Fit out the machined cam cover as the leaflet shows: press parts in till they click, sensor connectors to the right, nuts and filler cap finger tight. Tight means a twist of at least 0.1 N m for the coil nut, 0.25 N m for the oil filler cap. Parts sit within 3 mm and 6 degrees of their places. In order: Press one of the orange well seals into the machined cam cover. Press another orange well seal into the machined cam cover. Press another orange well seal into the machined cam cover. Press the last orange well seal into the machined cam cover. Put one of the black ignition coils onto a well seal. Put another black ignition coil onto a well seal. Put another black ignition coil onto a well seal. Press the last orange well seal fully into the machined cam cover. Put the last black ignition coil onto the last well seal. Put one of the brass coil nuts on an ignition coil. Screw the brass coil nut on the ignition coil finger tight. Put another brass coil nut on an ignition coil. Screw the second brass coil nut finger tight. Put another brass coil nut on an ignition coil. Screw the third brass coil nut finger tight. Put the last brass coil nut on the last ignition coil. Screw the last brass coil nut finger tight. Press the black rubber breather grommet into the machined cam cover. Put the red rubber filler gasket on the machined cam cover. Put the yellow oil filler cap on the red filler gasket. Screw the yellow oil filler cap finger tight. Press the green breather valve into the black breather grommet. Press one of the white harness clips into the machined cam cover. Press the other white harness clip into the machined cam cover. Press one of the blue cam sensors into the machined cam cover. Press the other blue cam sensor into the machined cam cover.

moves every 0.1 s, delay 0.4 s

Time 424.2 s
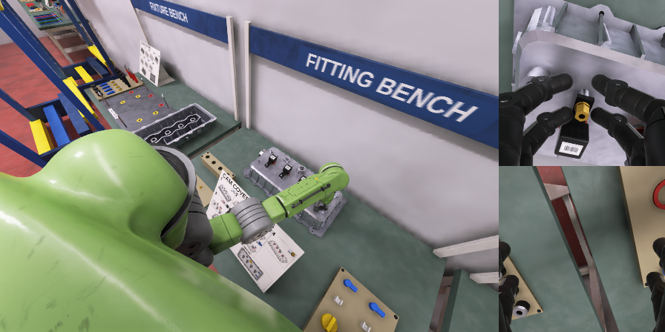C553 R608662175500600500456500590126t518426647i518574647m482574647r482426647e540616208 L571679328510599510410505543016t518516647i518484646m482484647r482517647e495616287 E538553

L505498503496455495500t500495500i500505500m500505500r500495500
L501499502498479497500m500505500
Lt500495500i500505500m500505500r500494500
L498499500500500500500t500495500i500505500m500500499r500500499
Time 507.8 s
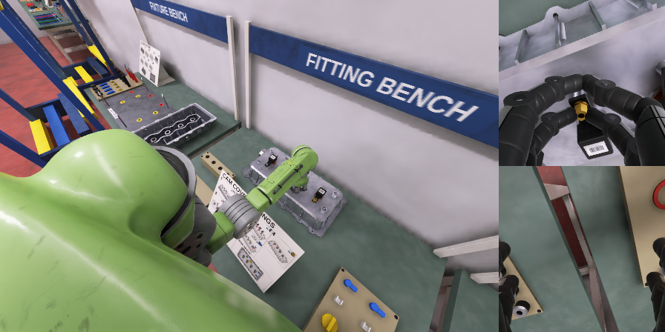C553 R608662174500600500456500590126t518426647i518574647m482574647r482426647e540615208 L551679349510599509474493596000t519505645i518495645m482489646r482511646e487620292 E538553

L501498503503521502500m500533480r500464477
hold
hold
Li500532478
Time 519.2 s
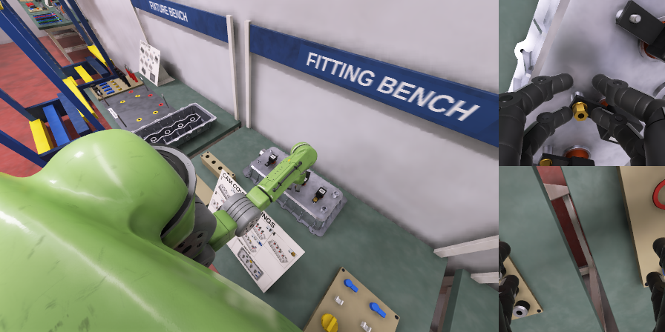C553 R608661175500600500456500590126t518426647i518574647m482574647r482426647e540615208 L551678351510599510523488596016t518516647i518484647m482484647r482518647e487621293 E538553

L506499494494442494500
L507499496494442494500
L508498498494442494500
L508498500494442494500
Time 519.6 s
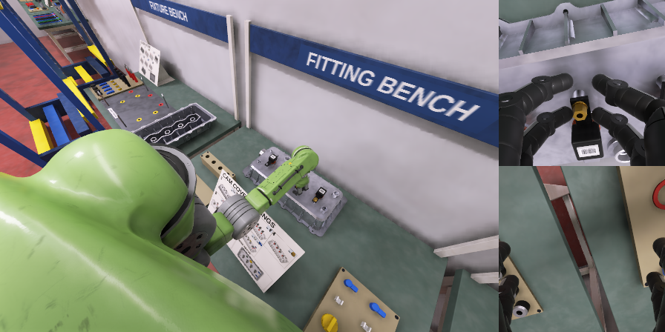C553 R608661174500600500456500590126t518426647i518574647m482574647r482426647e540615208 L551679348510599511439498579016t518516647i518484647m482484647r482518647e487618290 E538553

L507498502494442494500
L506498503495446494500t500497500i500503500m500504500r500496500
L503499502497466496500t500495500i500505500m500505500r500494500
Lt500495500i500505500m500505500
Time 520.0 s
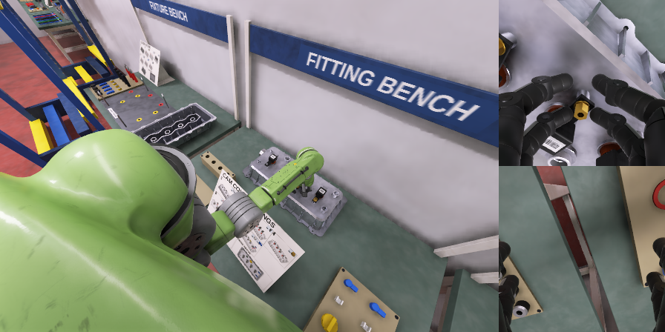C553 R608661175500600500456500590126t518426647i518574647m482574647r482426647e540615208 L555678346509599510400509502016t518516647i518484647m482484647r482516647e489614291 E538553

L499499500t500495500i500506500m500501500
Lt500495500i500506500m500500499r500499499
Lt500495500i500506500
L499500499500504500500t500499500i500502500m500504499r500496499
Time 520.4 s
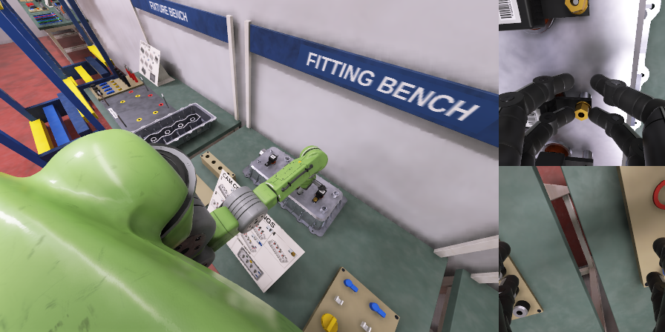C553 R608661174500600500456500590126t518426647i518574647m482574647r482426647e540615208 L558678347509599510426513434012t519514647i518486647m482486647r482514647e492611293 E538553

L496500498502524502500t500494497i500509495m500513495r500487495
L492500497505547505500t500486492i500521487m500525488r500475488
L490501497506557506500t500478486i500531479m500535479r500464478
L490500499506558506500t500478486i500531478m500537477r500463477
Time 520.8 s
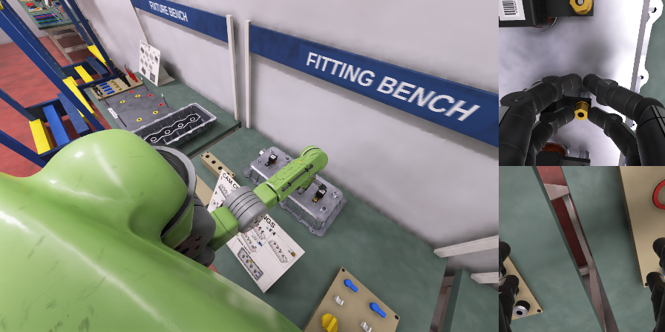C553 R608661174500600500456500590126t518426647i518574647m482574647r482426647e540615208 L558678347509599510426513434000t519508647i518493647m482486647r482513647e492611293 E538553

L490500501506558506500i500531479r500464477
L490500503506558506500
L491499505505558506500
L492499506506558506500
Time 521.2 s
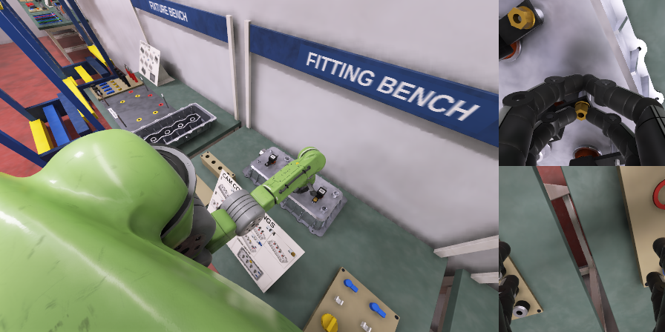C553 R608661174500600500456500590126t518426647i518574647m482574647r482426647e540615208 L555678346509599510401511487000t519505645i518495645m482488647r482511647e489613291 E538553

L494499507506558506500
L496498508506558506500m500536478
L498498509506558505500
L499498509506558505500
